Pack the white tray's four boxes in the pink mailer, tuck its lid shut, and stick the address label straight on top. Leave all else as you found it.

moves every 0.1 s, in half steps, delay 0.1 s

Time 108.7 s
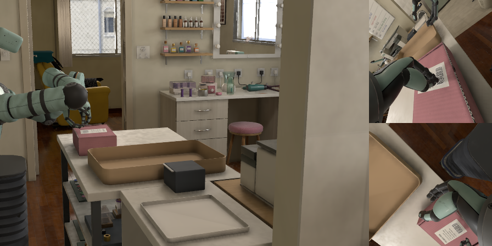C511 R400593752586547521457588479036t513515604i518563605m503564605e404559687 L388605807499600501438499578000t511461601i520462604m502458605e331608860

L443464580t500525501i500473501m500482500e436474549
L445468579t501514500i498483499m501487499e434476543
L450470572i498492498m501494499e438476533
L460476557t501501500i499494497m501496499e450480524
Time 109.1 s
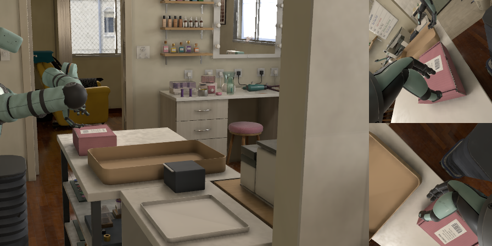C511 R399593752586546521457588479036t513515604i518563605m503564605e404559687 L376597824500600500438500578046t510491604i521434609m502432607e318602870

L471482540t501500500i499496497m501499499
L484490520i499498498
hold
Lt501500501
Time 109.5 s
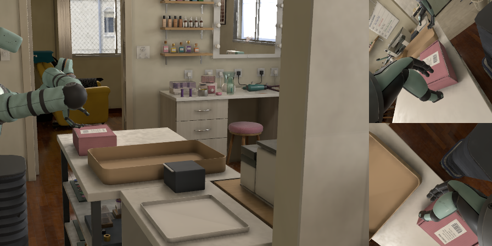C511 R399593752586546521457588479036t513515604i518563605m503564605e404559687 L370593834500600500438500578051t511492604i519429606m503429606e309599874

Lt502500501i499500500m501501500
hold
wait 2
L499498496
hold
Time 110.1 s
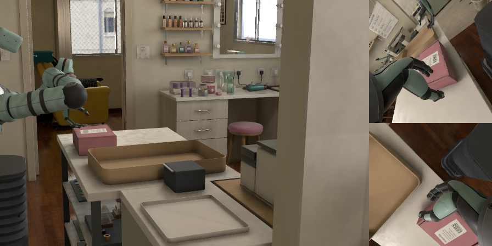C511 R400593752586546521457588479036t513515604i518563605m503564605e404559687 L370593834499600500438499578051t513492605i518429606m504430606e309599874

hold
hold
hold
hold
